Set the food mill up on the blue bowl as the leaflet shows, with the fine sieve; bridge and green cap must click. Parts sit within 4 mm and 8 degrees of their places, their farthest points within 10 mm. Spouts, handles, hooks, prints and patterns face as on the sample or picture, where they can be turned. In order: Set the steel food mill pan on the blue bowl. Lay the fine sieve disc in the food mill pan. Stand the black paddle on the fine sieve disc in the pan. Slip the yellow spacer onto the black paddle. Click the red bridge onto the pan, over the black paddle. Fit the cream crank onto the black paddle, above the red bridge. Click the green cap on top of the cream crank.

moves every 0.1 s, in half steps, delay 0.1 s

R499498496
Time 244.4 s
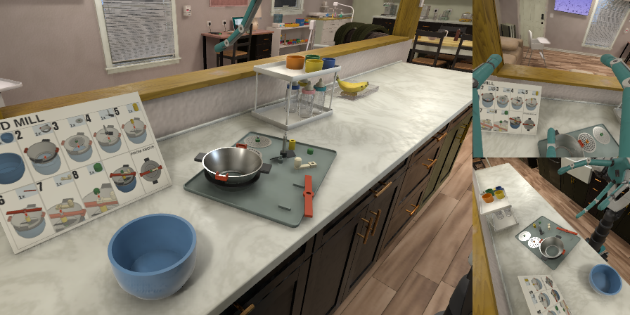C529 R488501413436529571576535555175t500404700i583548700m417548700e595466425

R506508502t500506500i495497500m505497500
R516524511t500512500i490494500m510494500
R530550525498496493500t500512500i490494500m510494500
R543578539494490486500t500511500i491495500m509495500
R552598550490482478500t500511500i490495500m510495500
R559606557485474473500t500511500i491495500m509495500
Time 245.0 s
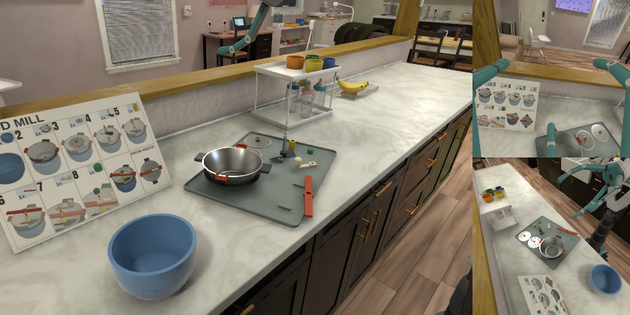C529 R492509417435533568576533556146t500421700i569540700m431540700e600470434

R561608557484468468500t500511500i491495500m509495500
R559608557482464468500t500511500i491494500m509494500
R559610555484462470500t500511500i491494500m509494500e617584600
R557610556483460472500t500511500i490494500m510494500e625592592
R557612556483458474500t500511500i490495500m510495500e632598582
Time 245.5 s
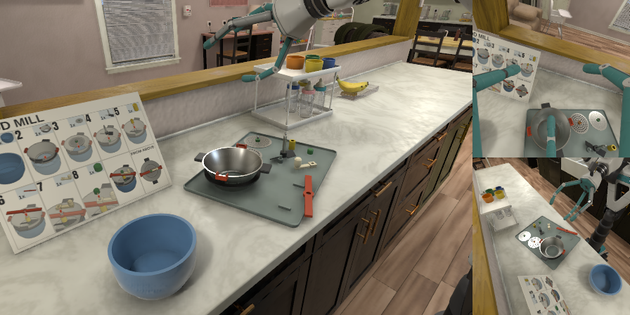C529 R503532428431553549568525569110t500440700i554531700m446531700e620484455

R557612556482456476500t500511500i490495500m510495500e635606572
R555614555483454479500t500512500i490494500m510494500e637610560
R552614557484452483500t500512500i490494500m510494500
R551618554483452487500t500512500i490494500m510494500
R549618554484452489500t500512500i489494500m511494500
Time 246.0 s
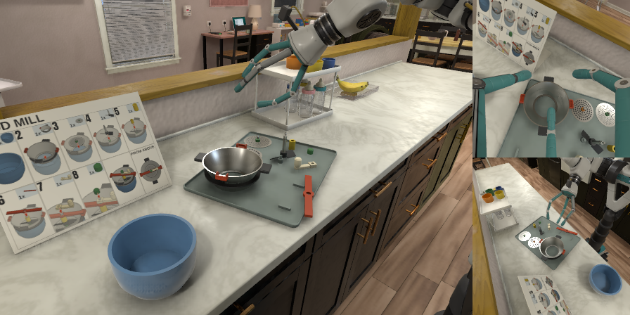C529 R515559439429569518545525586068t500462700i536521700m464521700e644505467

R547622553483450493500t500513500i489494500m511494500
R544624550485450496500t500513500i489494500m511494500
R540630547486454498500t500512500i489494500m511494500
R536634542489460501500t500506500i490494500m510494500e559600496
R528624531493472502500t500503500i495497500m505497500e541580495
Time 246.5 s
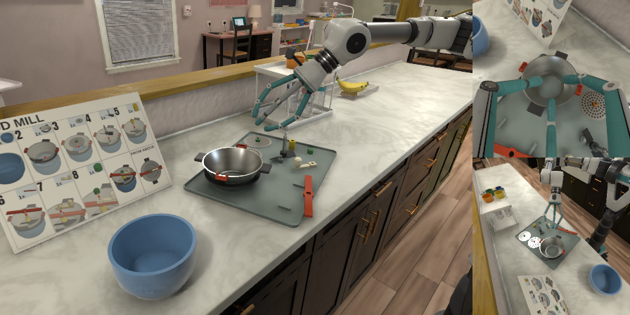C529 R523584447432572488518533593028t500481700i518511700m482511700e660527469

R519604520495482503500t500504499i496497499m504497499e526562495
R510572509t500501500i499499500m501499500e511540497
hold
hold
hold
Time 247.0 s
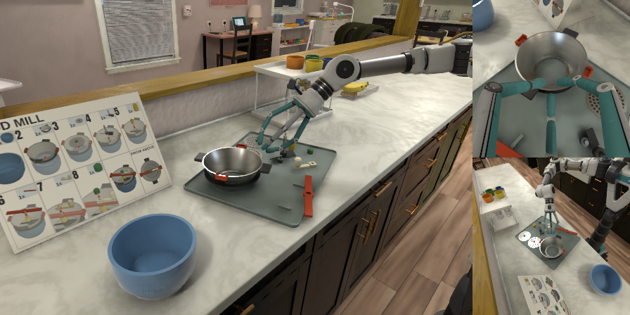C529 R526598449432571481511536593023t500482700i516509700m484509700e663534468

hold
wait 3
R500496492
R498494491
hold
R499496496
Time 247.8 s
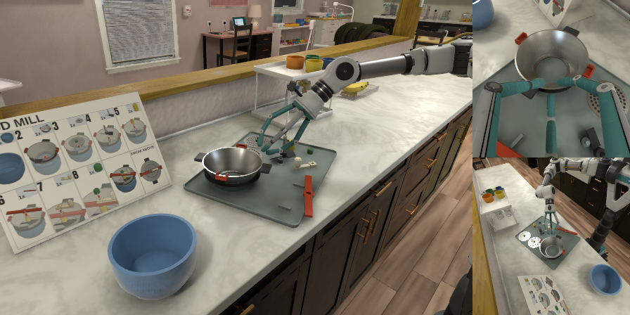C529 R526598449432571481510535593023t500482700i516509700m484509700e663534468

hold
hold
R495512496
R489526495
R481544493500502500500
R476552491
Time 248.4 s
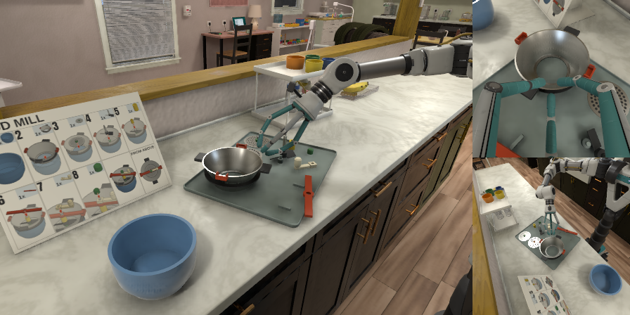C529 R524601449432571481511535593023t500482700i516509700m484509700e661535469

R478552491
R481542493
R489526495
R493512494
hold
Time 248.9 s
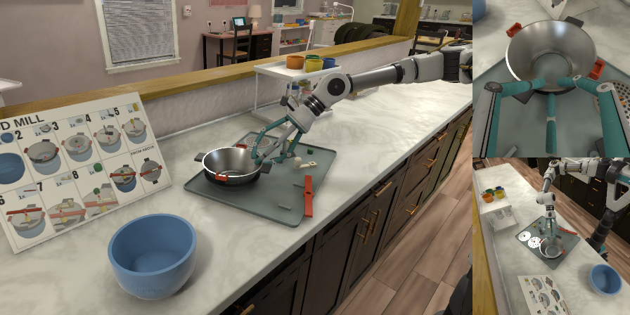C529 R521609448432571481511536593023t500482700i516509700m484509700e657539469

Rt500504500i497498500m503498500
Rt500506500i495497500m505497500
Rt500506500i495497500m505497500
Rt500506500i495497500m505497500
Rt500506500i495497500m505497500
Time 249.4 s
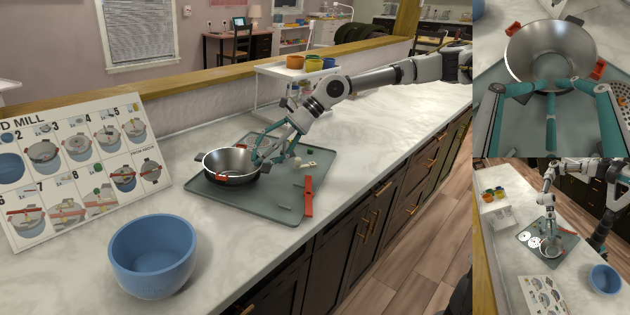C529 R521609448432571481511536593009t500489700i510505700m490505700e657539469

Rt500506500i495497500m505497500
Rt500506499i495497499m501500499
Rt500507497i493496497m508495496
Rt500517492i479488489m523486489
Rt500527486i467481480m535479480
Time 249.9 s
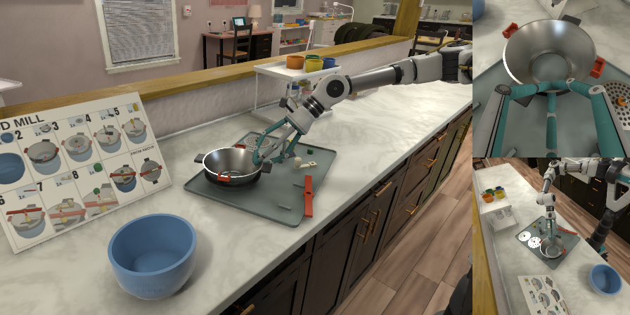C529 R521609448432571481511536593000t500496699i505503699m493505699e657539469

Rt500529485i463479477m538477477
R499490496
R499482496
R499476496
R501476496
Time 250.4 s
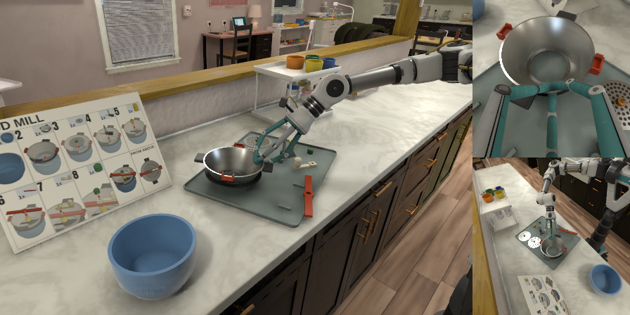C529 R521608448432571481511535593000t500497698i504502699m495505699e657538469

R501482496
R501488496
hold
hold
hold
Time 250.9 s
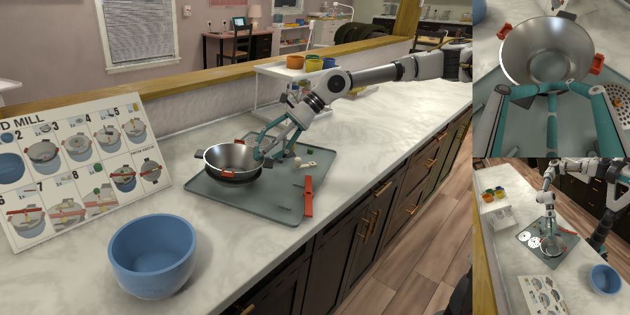C529 R521606448432571481511535593000t500497698i504502699m495505699e657537469

R499482496
R499466496
R499438496
R499416496e511470499
R499400496e511460499
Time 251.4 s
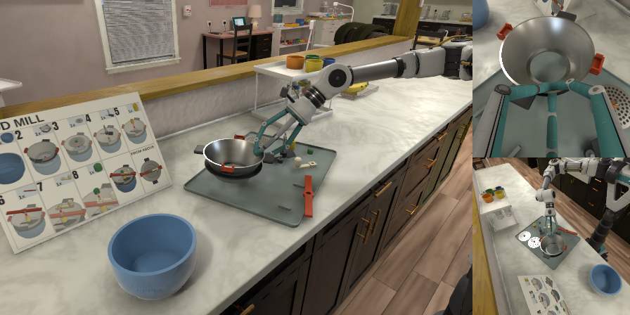C529 R521597448432571481511535593000t500497698i504502699m495505699e658535469

R501398496
R501410496
R501430496
R499454496
hold
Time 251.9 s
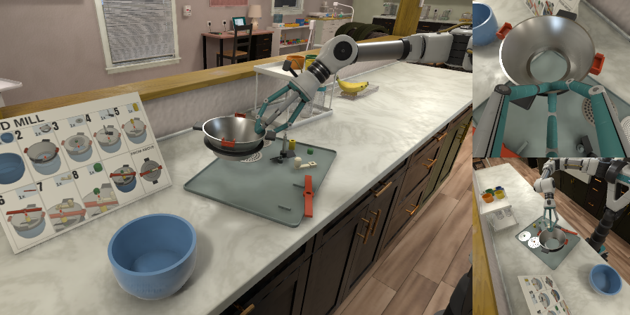C529 R521583448432571481511535593000t500497698i504502699m495505699e658528469

hold
hold
hold
B500501500
B504509500
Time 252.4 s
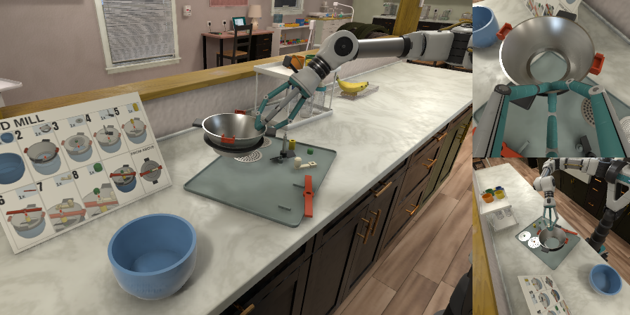C529 R521582448432571481511535593000t500497698i504502699m495505699e658528469

B509523500
B515538499
B518547499
B519547500
B516539500
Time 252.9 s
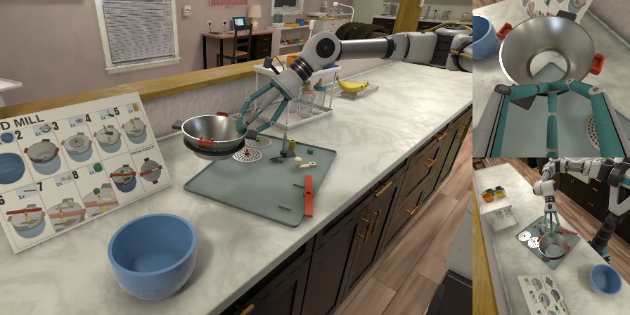C529 R498582438432571482511535593000t500497698i504502699m495505699e638527461

B510524500
hold
hold
hold
hold
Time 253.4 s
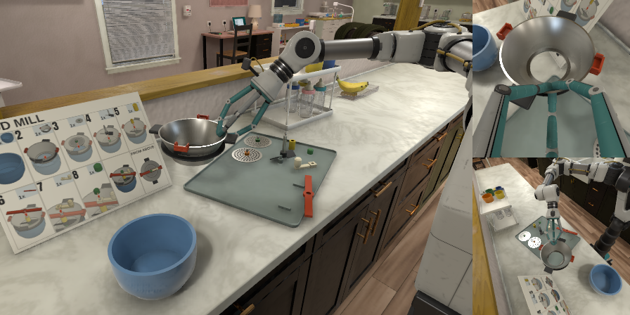C529 R497582438432571482512535593000t500497698i504502699m495505699e636528459

hold
hold
hold
hold
hold
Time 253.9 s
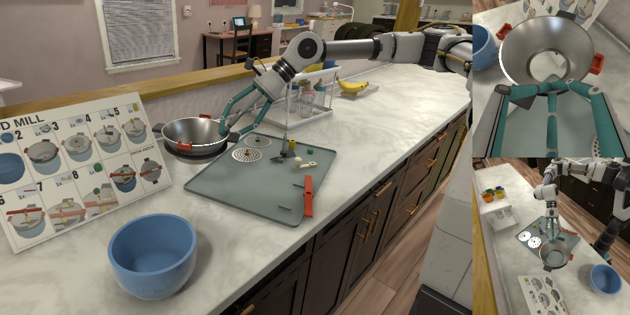C529 R496582437432571481511535593000t500497698i504502699m495505699e633528458

hold
hold
hold
hold
hold
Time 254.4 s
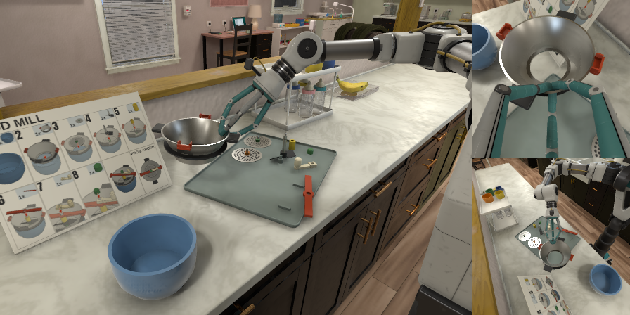C529 R496582438432571481512535593000t500497698i504502699m495505699e634528459

R498494479
R494492457500502500500
R489490422501508498500
R484492391501516496500
R480492367500524494500
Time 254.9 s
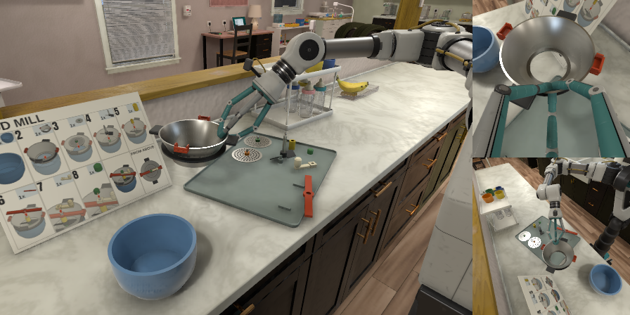C529 R495581426432572485517535592000t500497698i504502699m495505699e631525459

R480494355500530494500
R481496351500534494500e393432496
R479498350499536496500e368434487
R478498352499538498500e348442477
R478498352498540499500e331448464
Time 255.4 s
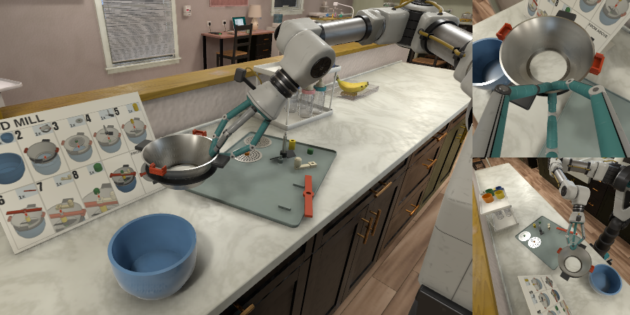C529 R492582402433575498536534587000t500497698i504502699m495505699e608512457

R479498350498540499500e316456447
R479500350499540502500e301466424
R479500348499538502500e301472405
R479502350501538504500e303478383
R480506353501534504500
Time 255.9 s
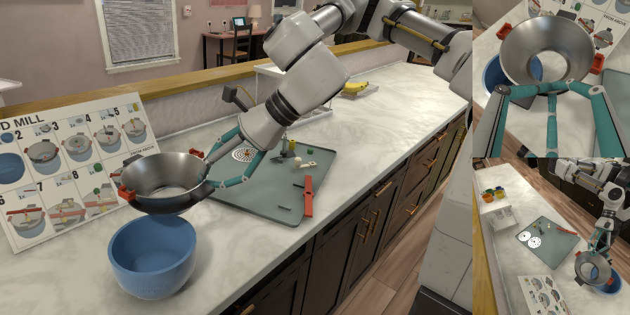C529 R487582372435575517559534574000t500497698i504502699m495505699e569505441

R482510360501528504500
R486514383501518504500
R490514412
R497512447
hold
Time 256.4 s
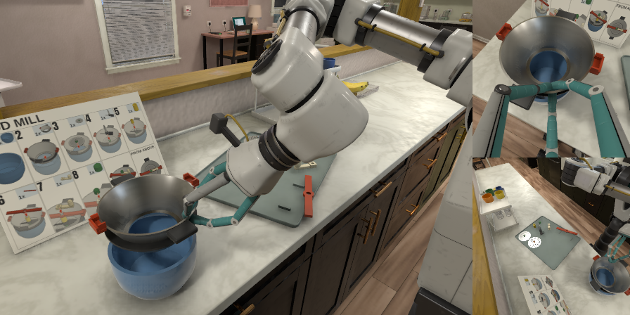C529 R485585354436573524565535567000t500497698i504502699m495505699e546505420

hold
hold
hold
hold
hold
hold
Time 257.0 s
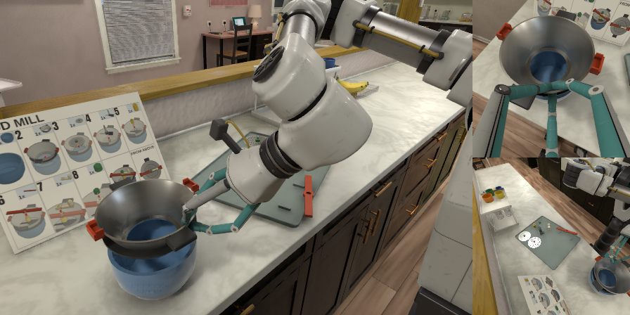C529 R486585353436573524565535567000t500497698i504502699m495505699e545506419

R501500498
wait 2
R499510498
R499520498498500499500
R499530498
R499532498
R499534498
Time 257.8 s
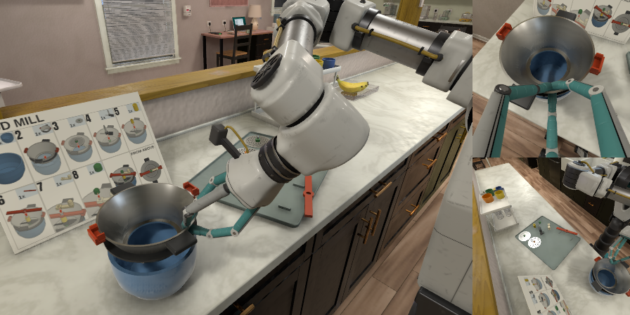C529 R485589353436574523565535567000t500497698i504502699m495505699e544508420

R501534496
R499532496
R501528496
hold
hold
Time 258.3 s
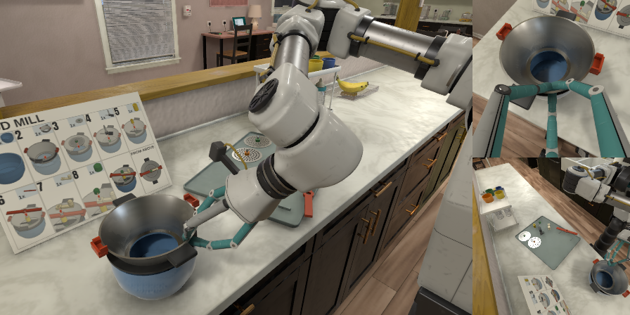C529 R485595353437574523565535567000t500497698i504502699m495505699e543512419

hold
hold
R499502498500502500500t500514494i481489491m519488491
R499500498t500501500i499500500m500500501
Rt500499500i500501500m499500500
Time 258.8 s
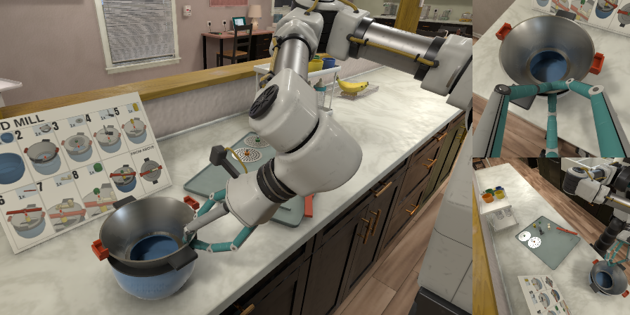C529 R485596353437574523566536567000t500496698i506502699m494505699e543512419

R501500496t500499500i501501500m499501500
Rt500499499i501501499m499501499
Rt500498500i501502500m498501500
Rt500491500i508506500m492504500
Rt500488501i509507500m493503500
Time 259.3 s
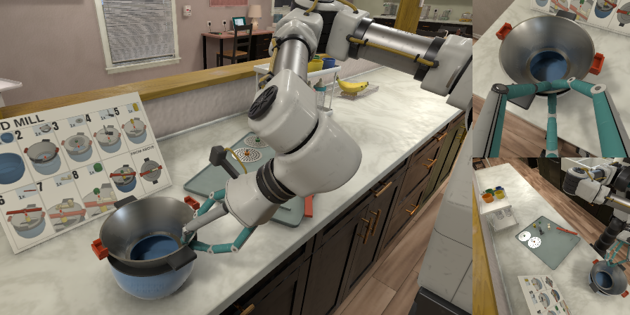C529 R485596353437574523566536566014t500488698i512506699m488509699e542513419

Rt500492501i508506500m496501500
Rt500498501i502502501
R501496498i499500501
R503492497
hold
R503492497
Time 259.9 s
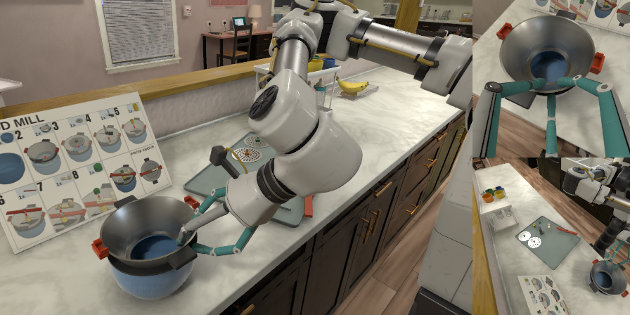C529 R486595353437574523566536566021t500483700i515509700m486509699e543512419

R501496496
hold
hold
R508480494
R516460494e510470501
R522444496
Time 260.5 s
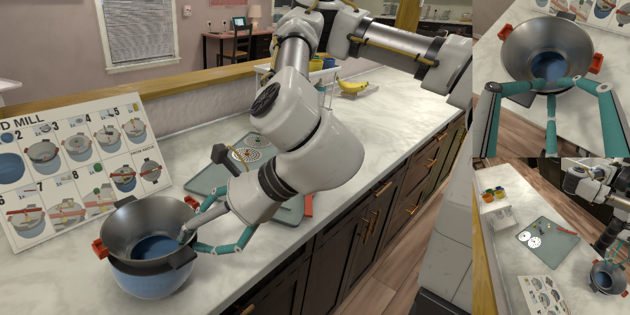C529 R487593353437574523566536566021t500483700i515509700m486509699e543511419

R525440507t500497500i502501500m497501501
R524450538t500495500i503502500m496502501
R524464574t500496500
R527478608502500501500m498501500
R531486630506502502500
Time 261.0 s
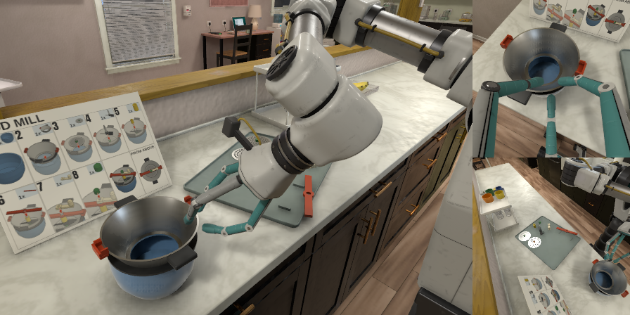C529 R491584362437574523566536566029t500478700i518511700m482511700e553505428

R534494641508504502500
R535498644512504503500e631496588
R535502645512506503500e634496576
R535504644513506504500
R535504645513506504500
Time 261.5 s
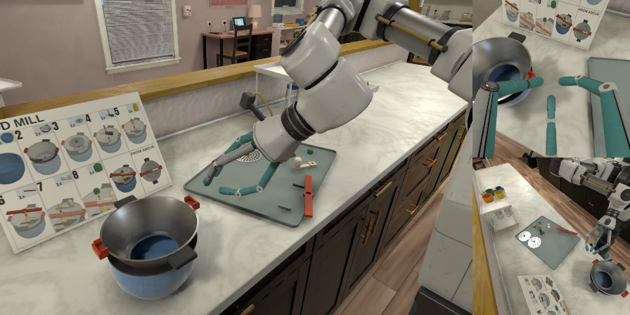C529 R497584391435570530567533567030t500478700i518511700m481511700e578504446

R535506644513506504500
R535506645512506503500e651514546
R535506644510506501500e652514536
R535506645506506495500e653512526
R535506645501504490500e651518517
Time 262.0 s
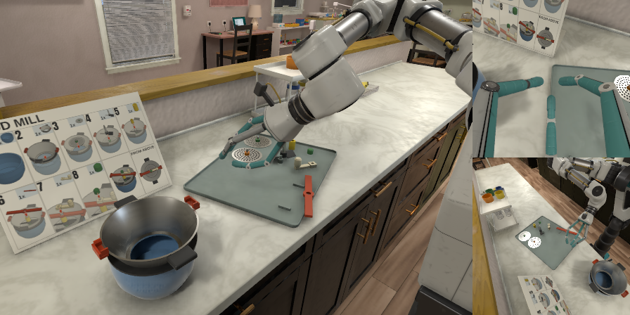C529 R503585420436567537569529567030t500478700i518511700m481511700e606506456

R532506649496504484500e638512507
R532506649491504481500
R530506648486504475500
R530506648482504470500
R528508648477502464500
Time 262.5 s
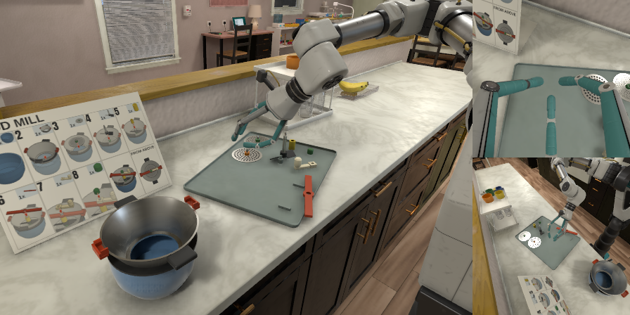C529 R510588450447578534574523563030t500478700i518511700m481511700e628509457

R527508643474502461500
R526510641472500461500
R525512636470500458500e458510507
R524518634470500458500
R522522633472502459500
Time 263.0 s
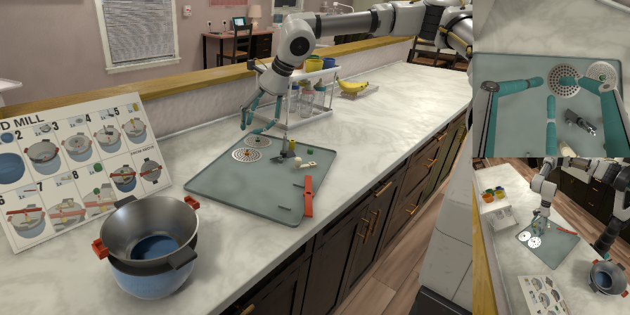C529 R516592475469593520579514559030t500478700i518511700m481511700e625511457

R524530634472502459500
R524538634474502461500
R525552628478502467500
R525566615484500475500
R523570588
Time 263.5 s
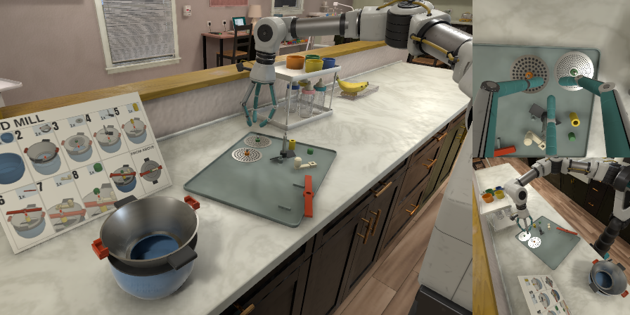C529 R522601502497600501582502557030t500478700i518511700m481511700e602518457

R517564557498500493500
R511544528
hold
hold
hold
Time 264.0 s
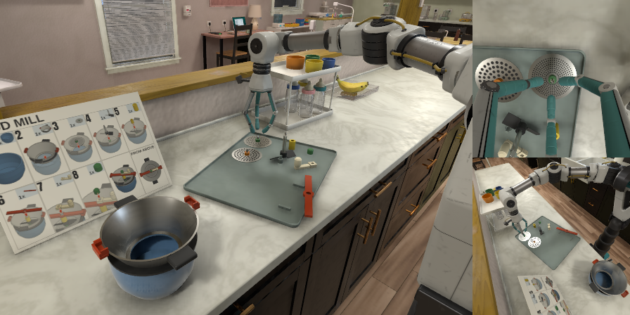C529 R524610510500600500582500557030t500478700i518511700m481511700e596525457

hold
hold
hold
hold
R499494496
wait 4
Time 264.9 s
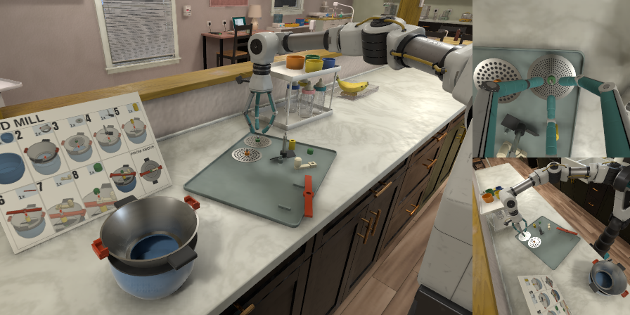C529 R524610510500600500582500557030t500478700i518511700m481511700e596525457

R503508497
R503520497
R504536495
R503544497
R501542496
R501532496
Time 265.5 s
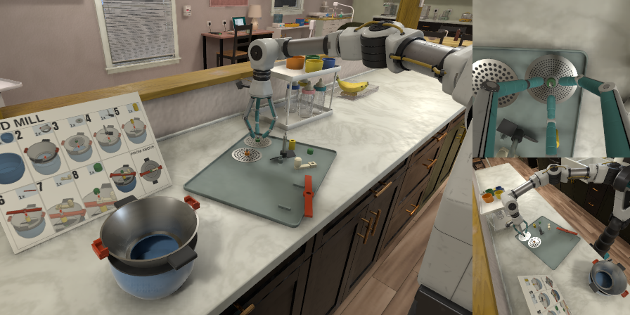C529 R524617510500600500582500557030t500478700i518511700m481511700e596528457

R501520496
hold
hold
R499498496t500503500i497498500m503498500
Rt500505500i495497500m505497500
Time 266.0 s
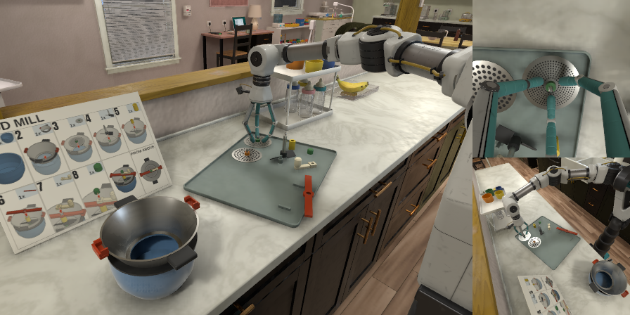C529 R525619510500600500582500557028t500479700i517510700m482510700e596529457

Rt500505500i495497500m505497500
Rt500505500i495497500m505497500
Rt500501499i498499499m502499499
Rt500505498i493496497m507496497
Rt500509497i488493495m512493495
Rt500511497i486492495m514492495
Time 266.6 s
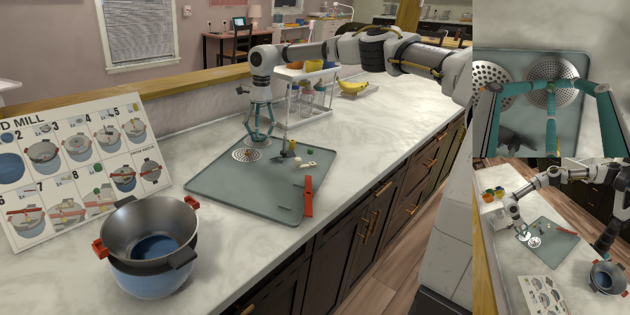C529 R524620510500600500582500557013t500486699i511506699m489506699e596530457

hold
R501490496
R501482496
R501476496
R501474496
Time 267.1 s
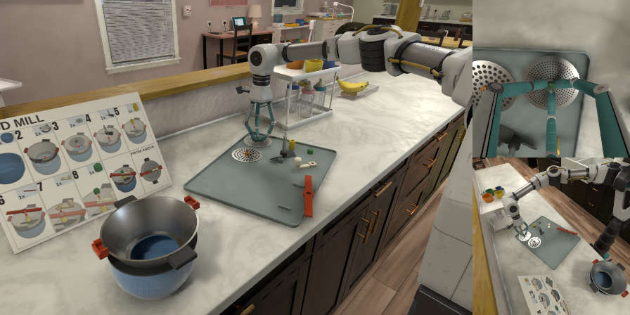C529 R524618510500600500582500557012t500486699i510506699m489507699e596529457

hold
R501486496
hold
Ri490492496m511490495
hold
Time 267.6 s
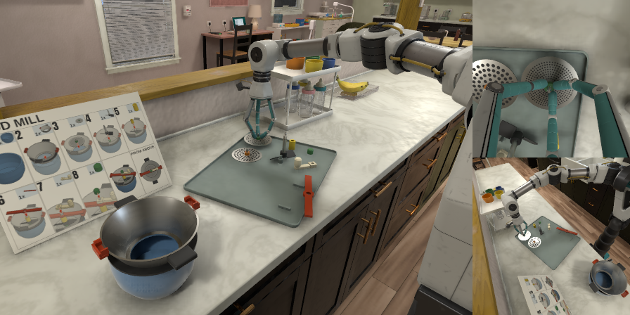C529 R524616510500600500582500557002t500489698i503503697m495505697e596528457

Rt500508498i494496498m508494497
Rt500507498i495497498m507495497
R499500496t500506498i496497498
R499504496t500504499i497498499m504497498
Rt500501500i499499500m501499500
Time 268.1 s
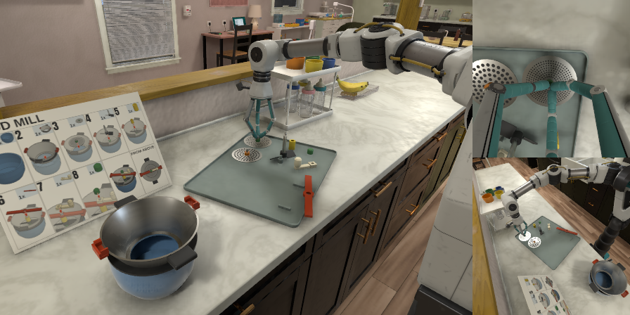C529 R524616510500600500582500557002t500490698i504503697m494505698e596528457

Rt500499500i501500500m499500500
Rt500499500i501500500m499500500
Rt500498500i502501500m498501500
Rt500498500i502501500m498501500
Rt500494500i507504500m494503500
Ri509505501m493503501
